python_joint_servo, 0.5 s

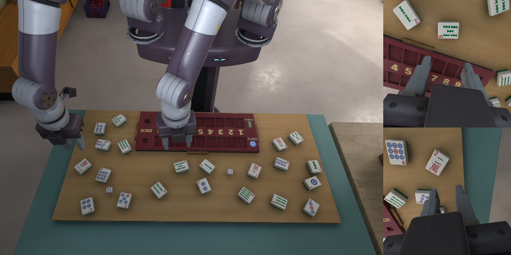R joints 23 36 14 92 -1 38 -25, 456 -363 94, -1 -1 -100, 5 -100 1, 29. L joints -33 44 5 88 1 44 42, 449 -66 106, -1 0 -100, 16 -99 0, 53. Torso joints 643. Base. Camera 800 -38 710, -56 2 -83, -1 100 3
right.servo_j([0.408, 0.629, 0.242, 1.607, -0.017, 0.666, -0.442])
right.gripper.move(0.029)
left.servo_j([-0.576, 0.763, 0.079, 1.534, 0.010, 0.768, 0.732])
left.gripper.move(0.053)
torso.move(0.643)
base.move(0.000, 0.000, 0.000)

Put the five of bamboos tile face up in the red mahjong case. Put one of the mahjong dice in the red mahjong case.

right.servo_j([0.155, 0.880, 0.149, 1.289, -0.001, 0.821, -0.241])
left.servo_j([-0.518, 0.889, 0.072, 1.410, -0.002, 0.764, 0.823])
